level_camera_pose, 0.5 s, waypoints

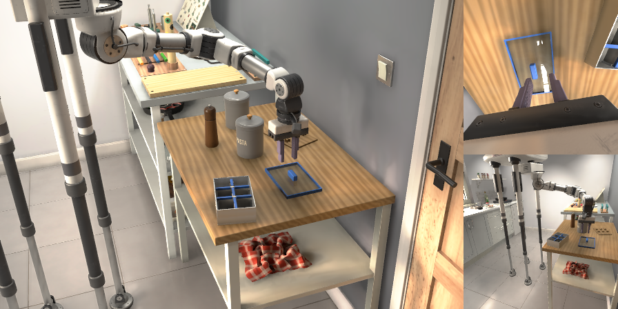R 141 768 1380, 0 100 0, -92 0 -39, 34. Base. Camera 864, -2 48 88, 100 4 0
R535692595500600500408500461034 B500500500

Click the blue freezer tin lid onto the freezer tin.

R539697598501600500405500468034
